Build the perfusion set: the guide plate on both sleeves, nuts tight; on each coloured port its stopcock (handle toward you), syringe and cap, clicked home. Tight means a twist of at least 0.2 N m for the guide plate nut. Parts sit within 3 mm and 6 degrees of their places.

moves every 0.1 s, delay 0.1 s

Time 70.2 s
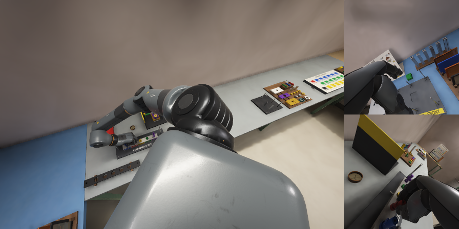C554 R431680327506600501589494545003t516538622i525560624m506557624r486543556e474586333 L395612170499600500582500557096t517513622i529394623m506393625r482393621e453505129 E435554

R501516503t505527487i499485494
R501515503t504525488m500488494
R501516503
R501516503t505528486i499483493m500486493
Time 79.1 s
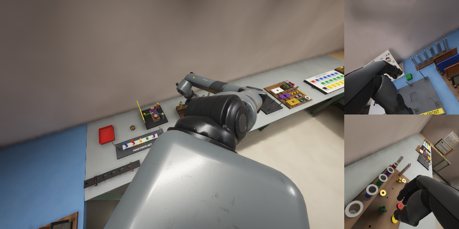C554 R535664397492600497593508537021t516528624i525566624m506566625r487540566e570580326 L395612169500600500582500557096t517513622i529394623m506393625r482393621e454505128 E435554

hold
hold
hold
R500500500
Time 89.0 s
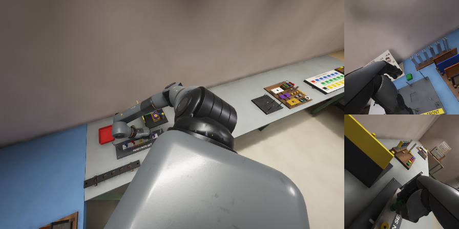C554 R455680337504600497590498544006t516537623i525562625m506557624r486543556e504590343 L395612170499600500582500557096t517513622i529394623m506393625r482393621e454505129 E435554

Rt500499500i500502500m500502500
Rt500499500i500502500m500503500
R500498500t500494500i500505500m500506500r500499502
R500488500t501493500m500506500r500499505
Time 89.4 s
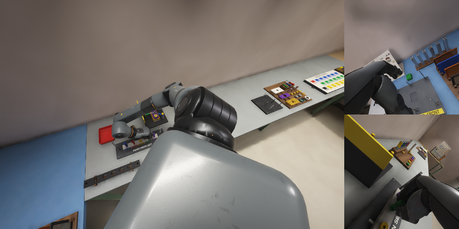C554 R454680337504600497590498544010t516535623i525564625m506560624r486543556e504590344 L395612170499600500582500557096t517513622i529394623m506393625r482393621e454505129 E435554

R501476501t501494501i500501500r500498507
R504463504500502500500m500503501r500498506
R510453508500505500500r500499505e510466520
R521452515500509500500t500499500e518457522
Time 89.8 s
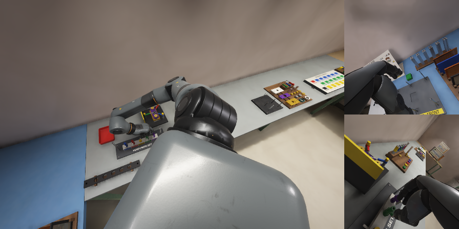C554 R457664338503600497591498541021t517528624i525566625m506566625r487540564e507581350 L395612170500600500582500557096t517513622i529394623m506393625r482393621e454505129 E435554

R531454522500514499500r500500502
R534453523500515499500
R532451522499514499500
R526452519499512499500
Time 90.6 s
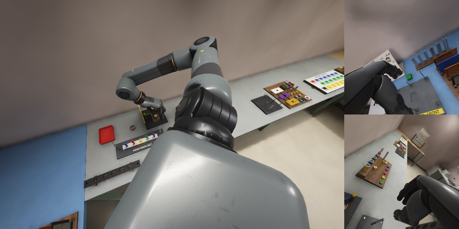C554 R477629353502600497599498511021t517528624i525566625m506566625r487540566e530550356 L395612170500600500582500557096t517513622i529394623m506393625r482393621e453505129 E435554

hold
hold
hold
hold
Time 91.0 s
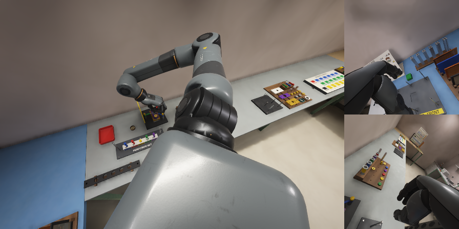C554 R478628353502600496599498510021t517528624i525566625m506566625r487540566e531549356 L395612170499600500582500557096t517513622i529394623m506393625r482393621e453505128 E435554

R500505499e499505500 L500505500e501505500
R500512500e499513500 L500512500e501513500
R500519500e500520500 L500520500e500520500
R500525500e499524500 L500525500e497524499
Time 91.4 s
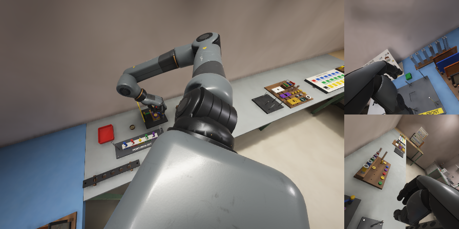C554 R478628353502600496599498511021t517528624i525566625m506566625r487540566e531549356 L395612170499600500582500557096t517513622i529394623m506393625r482393621e453506129 E435554

R500528500e499525500 L500527500e495526498
R500523500e499522500 L500523500e498522499
R500520500e500521500 L500521500e500521500
R500520500e500521500 L501520500e501521500
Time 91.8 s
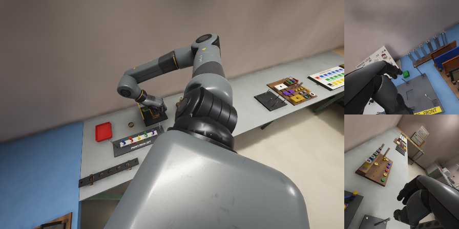C554 R478629353502600496599498510021t517528624i525566625m506566625r487540566e531550356 L395614170500600500582500557096t517513622i529394623m506393625r482393621e452507128 E435554

R500519500e500520500 L501519500e502520501
R500513500e501516500 L500513500e506515502
R500506500
L500501500
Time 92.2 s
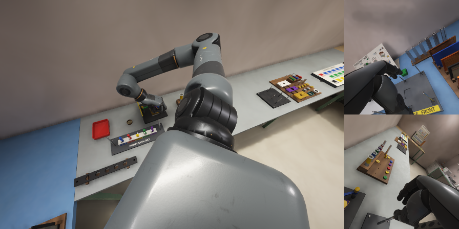C554 R478628353502600496599498511021t517528624i525566625m506566625r487540566e531549356 L395612170500600500582500557096t517513622i529394623m506393625r482393621e454505128 E435554

hold
hold
hold
R500500500 L500500500 B500500499
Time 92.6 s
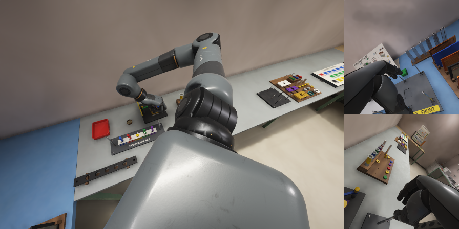C554 R478628353502600497599498511021t517528624i525566625m506566625r487540566e531549356 L395612170500600500582500557096t517513622i529394623m506393625r482393621e453505128 E435554

B500500492
B500500480
R501500500 B500500464
L500500501 B500500451
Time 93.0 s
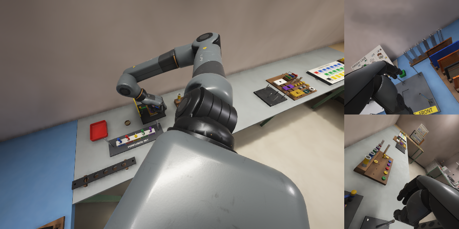C554 R478628353502600497599498511022t517528624i525566625m506566625r487540566e531549357 L395612170500600500582500557096t517513622i529394623m506393625r482393621e454505129 E435554

R502501501 L500499502 B500500441
B500500434
L500500501 B500500429
B500500425
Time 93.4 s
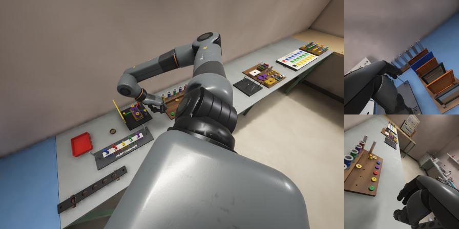C554 R478628353502600496599498511022t517528624i525566625m506566625r487540566e531549356 L395612170499600500582500557096t517513622i529394623m506393625r482393621e453506128 E435554

B500500424
B501500426
B501500431
B500500438
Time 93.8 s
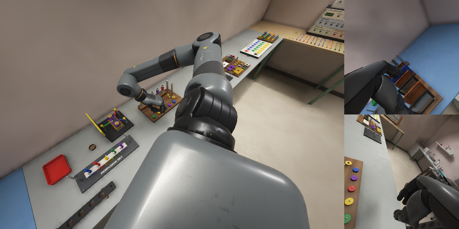C554 R478628353502600496599498511022t517528624i525566625m506566625r487540566e531549356 L395612170500600500582500557096t517513622i529394623m506393625r482393621e453506128 E435554

B500500447
B500500460
B501500473
R499500500 L500500498 B501500487
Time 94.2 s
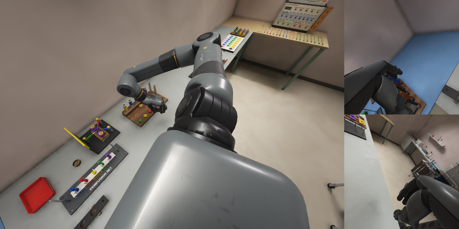C554 R478628353502600496599498511022t517528624i525566625m506566625r487540566e530549356 L395612170499600500582501557096t517513622i529394623m506393625r482393621e454506127 E435554

R498500500
hold
hold
hold
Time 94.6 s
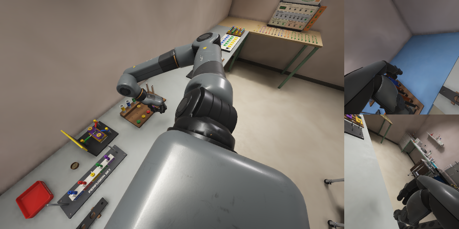C554 R478628353502600496599498511022t517528624i525566625m506566625r487540566e531549356 L395612170500600500582500557096t517513622i529394623m506393625r482393621e454505129 E435554

R500500500
L500500500
hold
hold
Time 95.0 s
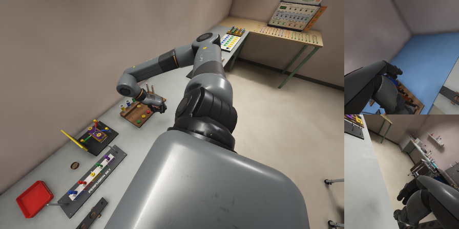C554 R478628353502600496599498511022t517528624i525566625m506566625r487540566e531549356 L395612170499600500582500557096t517513622i529394623m506393625r482393621e454505128 E435554

hold
E510499
E534496
E567492
E600487
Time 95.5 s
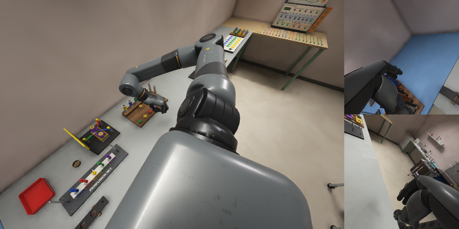C553 R487628354502600496600498503022t517528624i525566625m506566625r487540566e540549353 L390612177499600500586500550096t517513622i529394623m506393625r482393621e446506132 E439553

E621485
E628484
E618485
E593488
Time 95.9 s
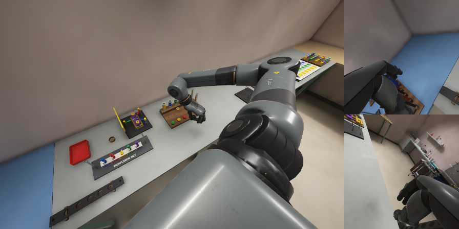C550 R548629344500600496589498455022t517528624i525566625m506566625r487540566e594550318 L378613236500600500600500503096t517513622i529394623m506393625r482393621e405507169 E468550

E557493
hold
hold
hold
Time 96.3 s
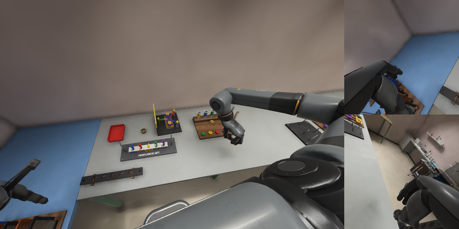C548 R575630328499600496575498434022t517528624i525566625m506566625r487540566e613551291 L384614266500600500597500477096t517513622i529394623m506393625r482393621e393507195 E482548

hold
hold
hold
R507501511500494500500t500498500i500503500m500502500
R515502524500488500500t500493500i501507500m500507500
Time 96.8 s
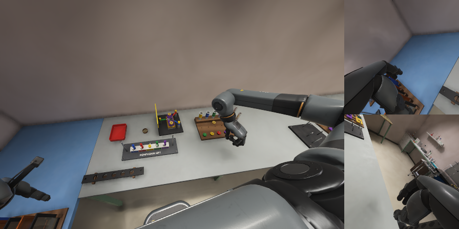C548 R577630330499600496577498436022t517527624i525566625m506566625r487540566e613551291 L384614267500600500597500477096t517513622i529394623m506393625r482393621e393507196 E483548

R523504535500482500500
R528505543500477500500
R532507550500474500500
R534507554501472501500
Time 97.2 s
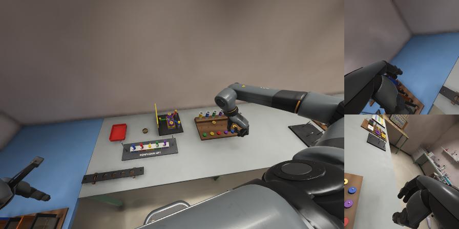C548 R588632347501600495593498463035t517521624i526573625m506573625r487540566e612552293 L384614267500600500597500477096t517513622i529394623m506393625r482393621e393507196 E483548

R536506555501471501500
R536504555501471500500
R536503556502471500500
R535503555502472500500
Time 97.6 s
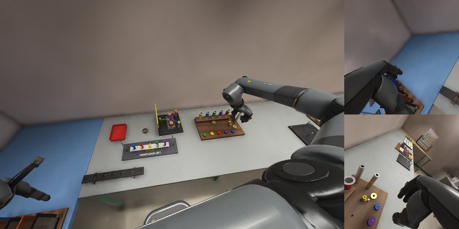C548 R602634368502600495600498499035t517521624i526573625m506573625r487540566e611553295 L384614267500600500597500477096t517513622i529394623m506393625r482393621e393507196 E483548

R532504549502474500500
R527505541502478500500
R519506530501484500500
R513506520501489500500
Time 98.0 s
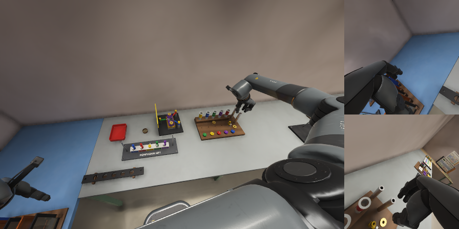C548 R615636389504600497593498535035t517521624i526573625m506573625r487540566e607556299 L384614267500600500597500477096t517513622i529394623m506393625r482393621e393507196 E483548

R506504510502494500500
R502502503
hold
R500500500
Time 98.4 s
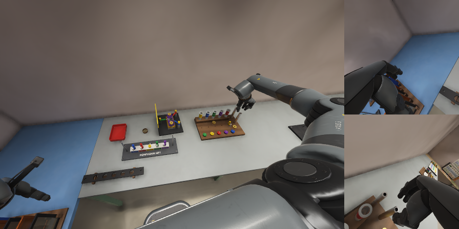C548 R617637391504600499591497540035t517521624i526573625m506573625r487540566e607557299 L384614267500600500597500477096t517513622i529394623m506393625r482393621e393507196 E483548

R500500500
R502504498
R503508495500501500500
R503507496
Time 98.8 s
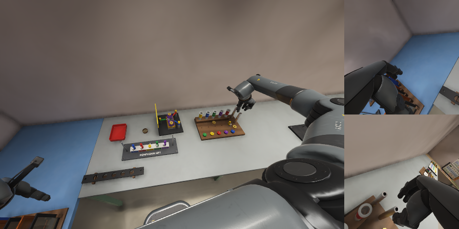C548 R617638391504600499592497540035t517521624i526573625m506573625r487540566e607557299 L384614267500600500597500477096t517513622i529394623m506393625r482393621e393507196 E483548

R501504498
R500502500
R500504500
R500509500
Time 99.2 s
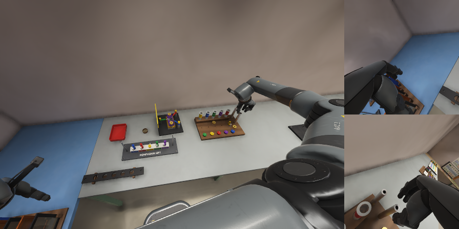C548 R618641390504600499592497540035t517521624i526573625m506573625r487540566e607558299 L384614267500600500597500477096t517513622i529394623m506393625r482393621e393507196 E483548

R500514500
R500516500
R500515500
R499509500
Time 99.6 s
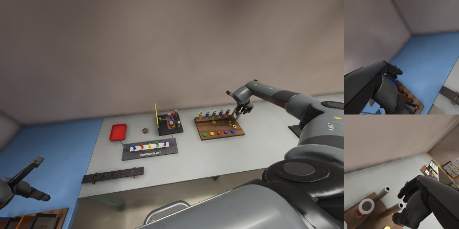C548 R618647390504600498592497539035t517521624i526573625m506573625r487540566e606562300 L384614267500600500597500477096t517513622i529394623m506393625r482393621e393507196 E483548

hold
hold
Rt500503500i500497500m500497500
Rt500505500i499494500m500494500
Rt500505500
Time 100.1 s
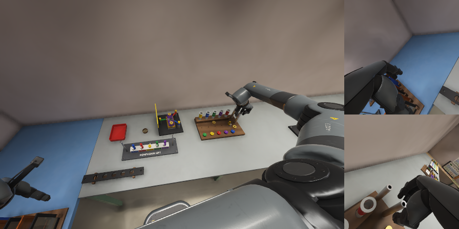C548 R618648390504600499592497539030t517523624i526570625m506570625r487540566e606562300 L384614267500600500597500477096t517513622i529394623m506393625r482393621e393507196 E483548

Rt500505500i499494500m500494500
Rt500504500i499494500m500494500
Rt500504500i499494500m500494500
Rt500504500i499494500m500494500
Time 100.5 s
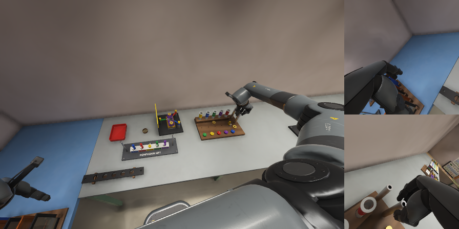C548 R618648390504600499592497539019t517528624i525563625m506563625r487540566e606562300 L384614267500600500597500477096t517513622i529394623m506393625r482393621e393507196 E483548

Rt500504500i499494500m500494500
Rt500504500i499494500m500494500
Rt500499500i500495499m500499499
Rt501512496i500494497m500495496r500501499
